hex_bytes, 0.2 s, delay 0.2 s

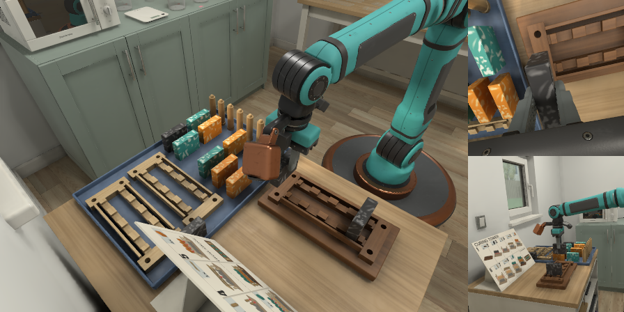R 120 485 474, 0 100 1, 75 1 -66, 25. Camera 1436, -1 70 71, 100 1 0

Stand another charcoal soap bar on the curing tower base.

854A3487E800800800FFF
